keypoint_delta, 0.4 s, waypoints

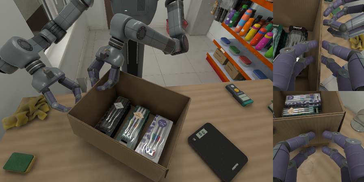R -245 470 309, 60 70 -37, -53 1 -85, 17, tips 21 -17 175, 22 20 177, -22 17 176, -22 -18 176. L -154 447 399, -41 76 -51, -89 -20 41, 5, tips 23 14 172, 22 -10 175, -22 -18 174, -22 10 176. Camera 657, 2 77 64, 100 -2 0

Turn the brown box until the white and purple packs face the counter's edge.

R501505429507493509518493514t501499501i500498499m500500500r500500500 L460502463519497480512495488t499495498i500527487m500518493r500472484
